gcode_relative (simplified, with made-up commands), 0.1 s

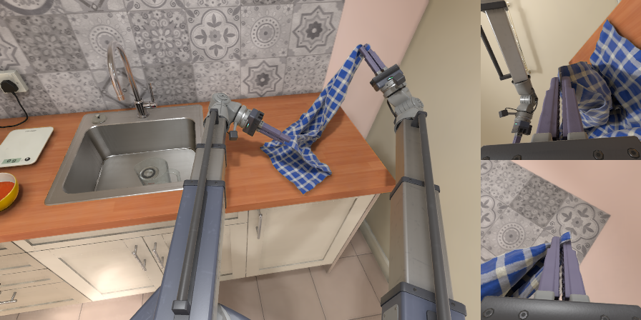R 950 223 1261, 29 83 48, 69 -53 49, 3. L 609 299 1070, 25 -91 -32, 1 34 -94, 3. Camera 27 49 1611, 56 41 -72, 59 -81 0

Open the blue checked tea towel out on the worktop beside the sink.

T1 G91 G1 X-3.4 Y-16.5 Z2.0 A0.4 B0.3 C0.9 S0.0
T2 G91 G1 X-7.0 Y-6.1 Z12.2 A-2.4 B-3.2 C-0.7 S4.3
